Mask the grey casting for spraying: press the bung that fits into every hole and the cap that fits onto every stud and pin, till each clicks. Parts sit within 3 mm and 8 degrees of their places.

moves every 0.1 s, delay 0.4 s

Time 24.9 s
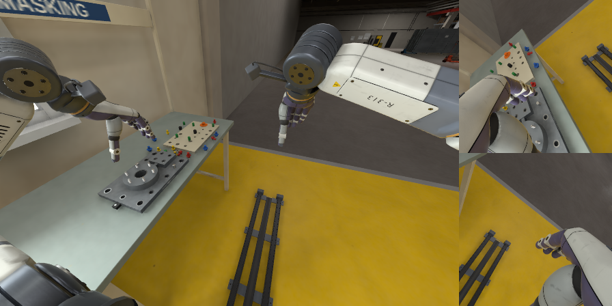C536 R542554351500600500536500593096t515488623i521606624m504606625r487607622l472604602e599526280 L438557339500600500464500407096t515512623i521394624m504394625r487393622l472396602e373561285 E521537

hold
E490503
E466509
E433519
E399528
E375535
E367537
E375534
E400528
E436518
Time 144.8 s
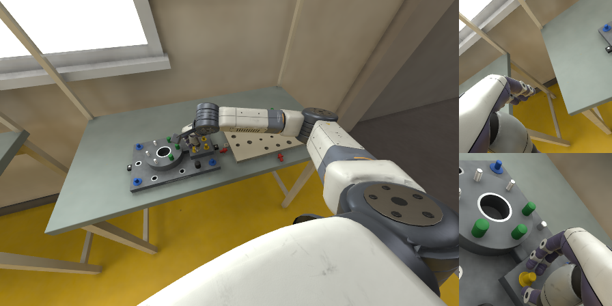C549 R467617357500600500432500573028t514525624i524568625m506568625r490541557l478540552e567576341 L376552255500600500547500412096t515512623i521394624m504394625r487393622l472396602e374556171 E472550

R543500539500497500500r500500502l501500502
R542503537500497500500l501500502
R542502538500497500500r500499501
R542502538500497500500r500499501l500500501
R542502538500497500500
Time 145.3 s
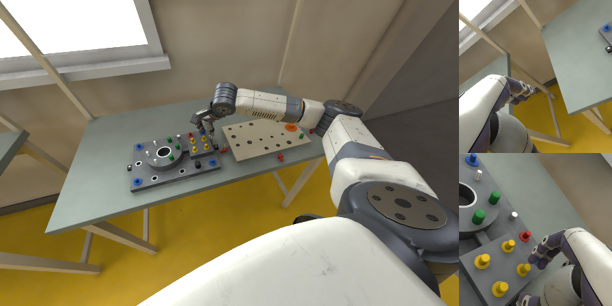C549 R481609370500600500430500572040t514520624i524574625m506575625r490542564l478540557e580569339 L376553255500600500547500412096t515512623i521394624m504394625r487393622l472396602e374557171 E472550

R542504537500497500500e516492492
R542504538500497500500
R542503539500497500500
R542503538500497500500
R542505538501497500500
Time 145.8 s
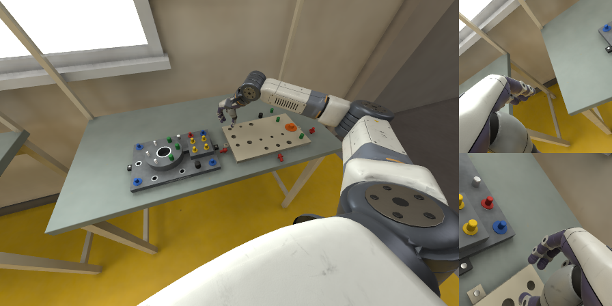C549 R502610390500600500426500568040t514520624i524574625m506574625r490540566l478540559e593566334 L376553255500600500547500412096t515512623i521394624m504394625r487393622l472396602e374557171 E472550

R542506538501497500500
R542509537
R541510536500498500500
R536512532500498499500
R528512527
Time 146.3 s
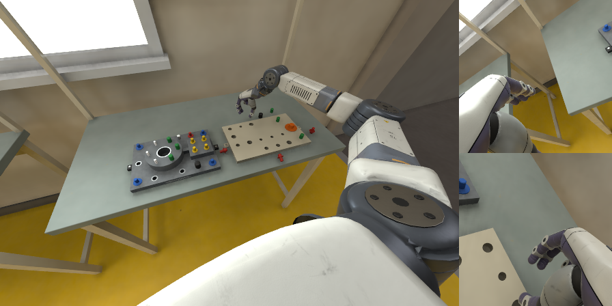C549 R524612409500600500423500564040t514520624i524574625m506574625r490540566l478539559e596565332 L376553255500600500547500412096t515512623i521394624m504394625r487393622l472396602e374557171 E472550

R519511518501499500500
R512509510
R506506505
R502502502500500499500
hold
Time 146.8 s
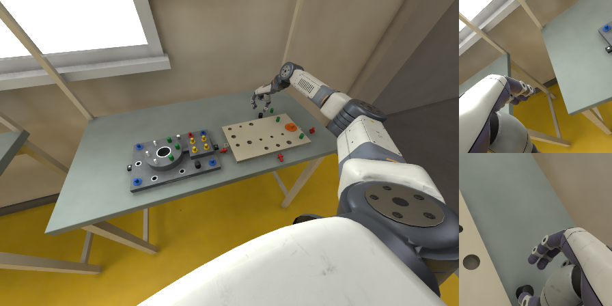C550 R543617426500600499421500561040t514520624i524574625m506574625r490540566l478539559e588567336 L376552255500600500547500412096t515512623i521394624m504394625r487393622l472396602e374557171 E472550

hold
hold
R500509500t501504500i500495500m500496500
R499518500
R499522500t501504500i500495500m500496500
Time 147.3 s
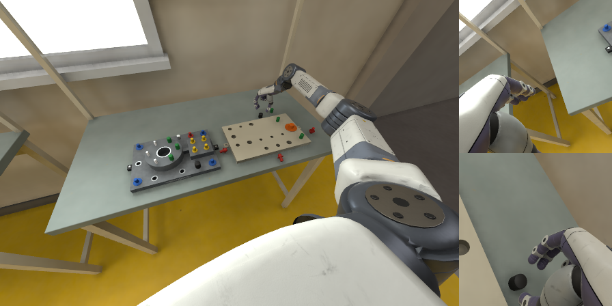C549 R546620429500600500420500560040t514520624i524574625m506574625r490540566l478539559e584568337 L376552255500600500547500412096t515512623i521394624m504394625r487393622l472396602e374557171 E472550

R499518500t500503500i500496500m500496500
R501512500t500503500i500496500
R500507499t500503500i500495500m500496500
Rt500503500i500495500m500496500
Rt500503500i500495500m500496500
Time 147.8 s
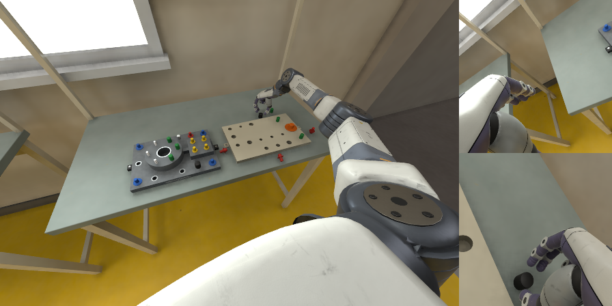C549 R546625429500600500420500560032t515523624i524569625m506571625r490540566l478539559e583571337 L376552255500600500547500412096t515512623i521394624m504394625r487393622l472396602e374557171 E472550

Rt500503500i500495500m500496500
Rt500498500i500495500m500496500
Ri500500499m500496501
Ri500501499m500496500
Ri500502500m500495500
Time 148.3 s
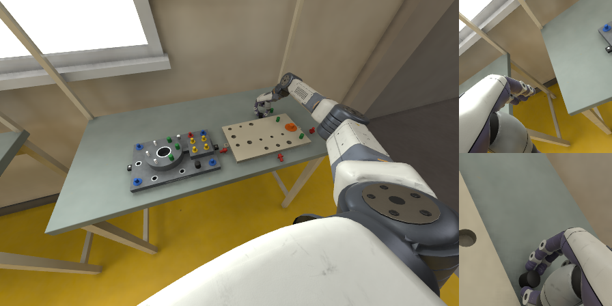C549 R546629429500600500420500560021t515527624i524562625m506564625r490540566l478539559e582572337 L376553255500600500547500412096t515512623i521394624m504394625r487393622l472396602e374557171 E472550

Rm500495500
Rt500506499i499499500m500499499
R500497500t500511498i499497499m500498498r500500497l501500498e502495500
R499491500t500511498i499497499
R493483497i500496499m500494497r500500497l501500497
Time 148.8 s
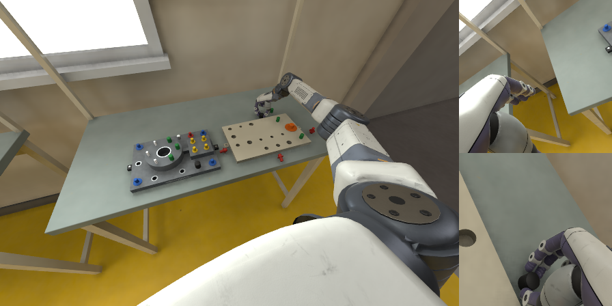C549 R546629429500600500420500560020t515525624i524561625m506559625r490540566l478539559e582572337 L376553255500600500547500412096t515512623i521394624m504394625r487393622l472396602e374557171 E472550

R484477492t500510498i500495499m500492497r500500497
R472475487t501512497i499494498r500500497l500500498
R460478482t501513497m500492497r500500497l500500498
R451484477r500500497l500500498
R446489475t501515496m499492496l500501498
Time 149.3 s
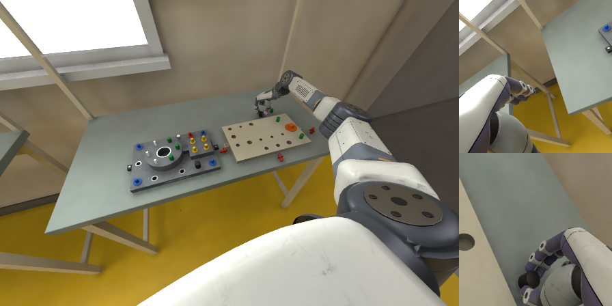C550 R545625428500600500420500560016t515528624i523560625m506559625r490540563l479540557e584570337 L376553255500600500547500412096t515512623i521394624m504394625r487393622l472396602e374557171 E472550

R446492475t501517495i499494498m499491496r500501498l500501498e495496503
R447494476t501519494i499493497m499490495l500501498
R447494476r499501498
R446496475t501515496i499494498m500491496l500501499
R446496475t501513497i499495499m500492497r500501499l500501499
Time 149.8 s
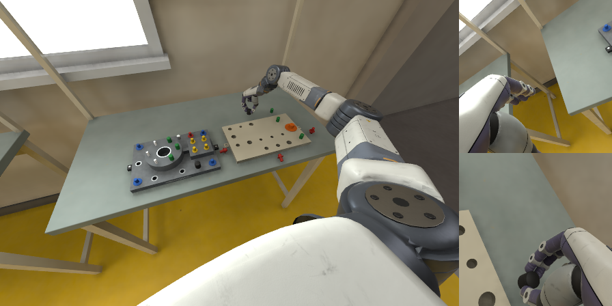C549 R524615419500600500420500560016t515528624i523559625m506558625r490540559l479540553e587568336 L376553255500600500547500412096t515512623i521394624m504394625r487393622l472396602e374557171 E472550

R447496475t500512497r500502499
R447496476e474499509
R447497475e471498509
R446497475
R446497475
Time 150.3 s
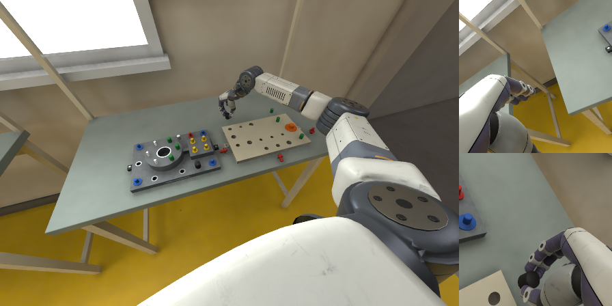C549 R497613406500600500420500560015t516529624i524559625m506558625r490541556l478542551e579568340 L376553255500600500547500412096t515512623i521394624m504394625r487393622l472396602e374557171 E472550

R447497476
R447497476
R450499477e461498503
R456500479
R468502485
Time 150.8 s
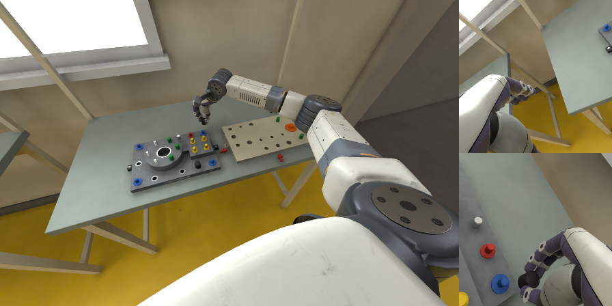C549 R469611394500600500420500560015t515528624i523559625m506558626r490543556l478542551e563568344 L376553255500600500547500412096t515512623i521394624m504394625r487393622l472396602e374557171 E472550

R480505490
R489505495
hold
hold
hold
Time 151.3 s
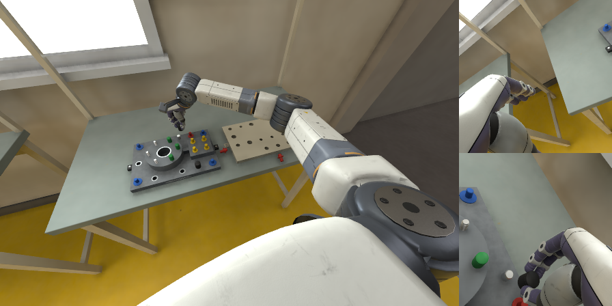C549 R446611383500600500420500560015t515528624i523559625m506558626r490543556l478542551e545568345 L376553255500600500547500412096t515512623i521394624m504394625r487393622l472396602e374557171 E472550

R499509500t501516495i499494498m499491495
R497517501m499490495
R498518501t501517495
R499511501
R500508500
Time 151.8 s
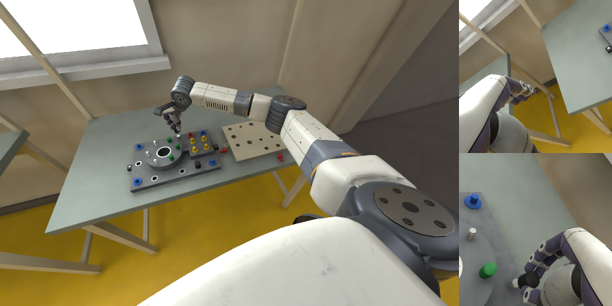C549 R443612382500600500420500560015t515528624i523559625m506558626r490543556l478542551e543569345 L376553255500600500547500412096t515512623i521394624m504394625r487393622l472396602e374557171 E472550

R500507500
R500511500
R500516499
R500518499
R500517500
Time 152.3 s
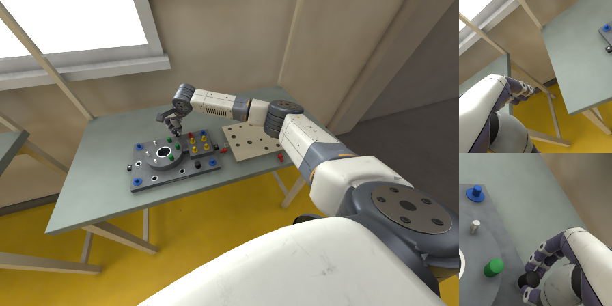C549 R443619382500600500420500560015t516529624i524559625m506558625r490543556l478542551e542572344 L376553255500600500547500412096t515512623i521394624m504394625r487393622l472396602e374557171 E472550

R501512500t500518495i499493498
R501511500t500520493i499492497m500490495
Rt501523492i498491496m500489494
Rt501524492m500488495
hold
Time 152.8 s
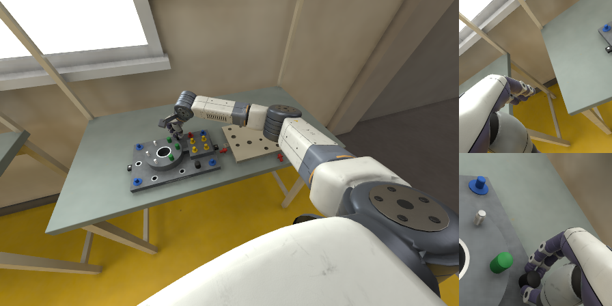C549 R442625382499600500420499560015t516529624i524559625m505558625r490543556l478542551e541575344 L376552256500600500547500412096t515512623i521394624m504394625r487393622l472396602e374557172 E472550

R501507500t500513497i499495499m500494498
R500504500t500500499i501500500m500499500
R500502500t500498500i500502500m500502500
R500500500t500496500i500504500m500504500
R501496499t500493500i500510500m500512500r500499502l500499501
R502489500i500510501m500513500r500497503l501497503
R506482501t500499500m500508500r500498506l500499504e506489504
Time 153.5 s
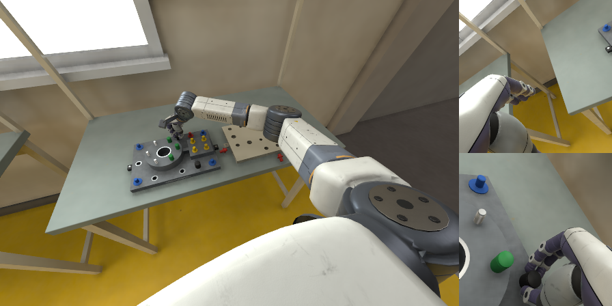C549 R442625382500600500420499560016t516528624i524559625m506558625r490543556l478542551e541575343 L376553255500600500547500412096t515512623i521394624m504394625r487393622l472396602e374557171 E472550

R512475503r500499504l500499503
R524474507l500501504
R538479511m500499501r500500502l501499504
R549486513500501500500l501499504
R554492514r500500502
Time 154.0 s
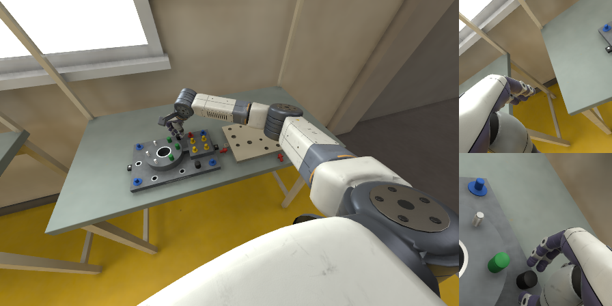C549 R444621382500600500420500560035t515521624i524570625m506571625r490540559l478540554e543573344 L376552255500600500547500412096t515512623i521394624m504394625r487393622l472396602e374557171 E472550

R554496514500501500500r500500502e546494495
R553498515499501500500r500500502e543493493
R553498514499501500500r500500502
R554499514500501500500
R555500515500502500500
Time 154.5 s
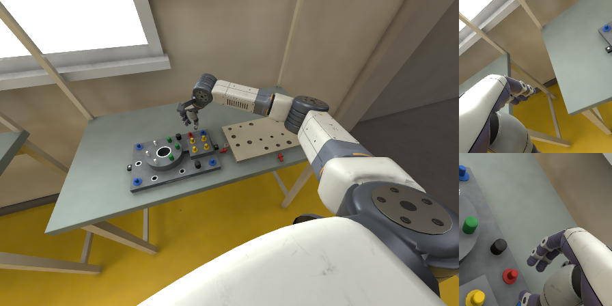C549 R463612387500600500421500561033t516522624i524570625m506571626r490540564l479539559e560569344 L376552255500600500547500412096t515512623i521394624m504394625r487393622l472396602e374557171 E472550

R553500515
R554499515
R554500514500501499500
R554500514500502499500e529490485
R554500514
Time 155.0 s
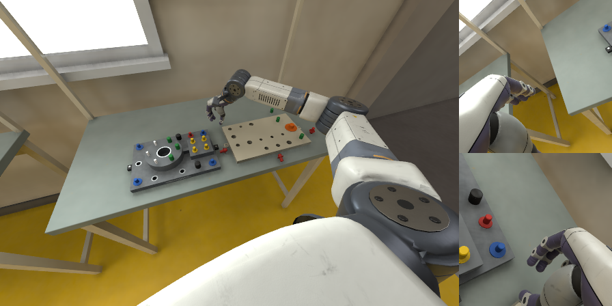C549 R490611394499600500422499563033t516522624i524570625m506571626r490540566l479539560e582567339 L376553255500600500547500412096t515512623i521394624m504394625r487393622l472396602e374557171 E472550

R555500515500501500500
R554501515500501500500
R553501514500502500500
R554500514
R554502514
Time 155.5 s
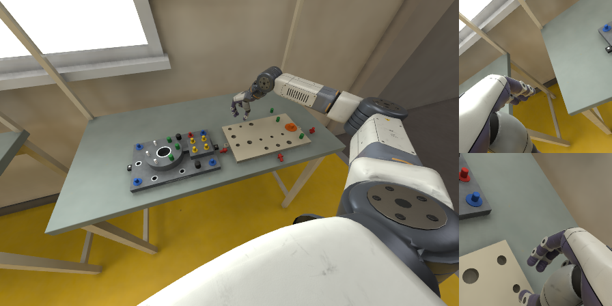C549 R518611402500600500424500564033t516522624i524570625m506571626r490540566l479539560e597563331 L376553255500600500547500412096t515512623i521394624m504394625r487393622l472396602e374557171 E472550

R554503515500501500500
R549505513
R543506511
R531508508
R521508506
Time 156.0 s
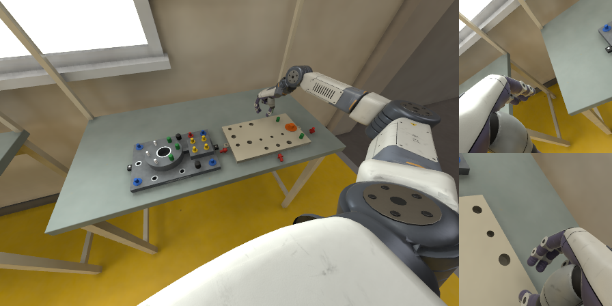C549 R546611409500600500425500566033t516522624i524570625m506571626r490540566l479539560e607561324 L376552255500600500547500412096t515512623i521394624m504394625r487393622l472396602e374557171 E472550

R511506503
hold
R500501500500501500500
hold
hold
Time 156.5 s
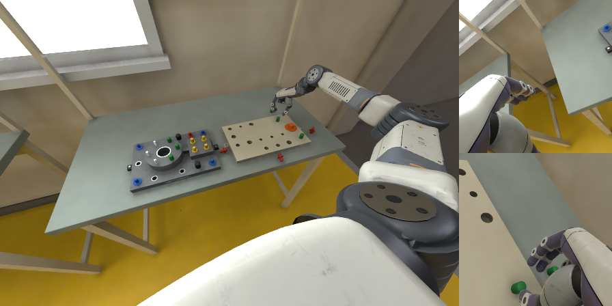C549 R565614414500600500425500566033t516522624i524570625m506571626r490540566l479539560e608561322 L376552255500600500547500412096t515512623i521394624m504394625r487393622l472396602e374557171 E472550

R500509500t499504500i500495500m500494500
R500518500
R500521500i500495500m500494500e498503501
R500517501t500503501i500495500m500494500
R500511501t500503501i500495500m500494500
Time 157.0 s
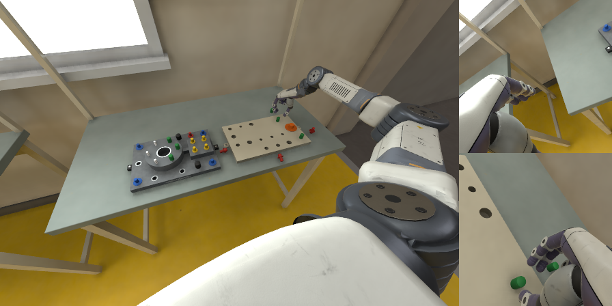C549 R566615414500600500426500567033t516522624i524570625m506571626r490540566l479539560e609562322 L376552255500600500547500412096t515512623i521394624m504394625r487393622l472396602e374557171 E472550

R499507500t500504500i500494500m500494500
R500502500t500506500i500494500m500494500
Rt500506500i500494500m500494500
Rt500501500i500494500m500494500
Rt501506498i499497499m500497498r500500499
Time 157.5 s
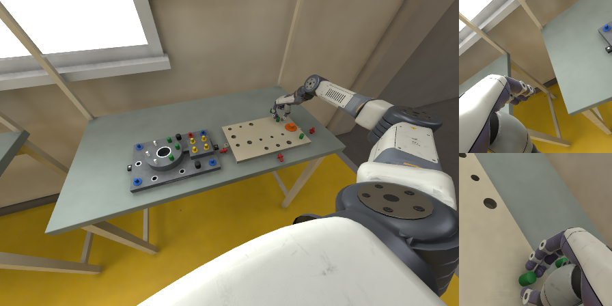C549 R566624414500600500426500567019t515528625i524562626m506561626r490540566l479539560e608564323 L376553255500600500547500412096t515512623i521394624m504394625r487393622l472396602e374557171 E472550

Rt501513495i498495497m500496496r500500497l500500498
Rt502519493i498493496m500495496l501500497
Rt502516495r500500497
Ri498489496r500500497l501501497
Rr500500497
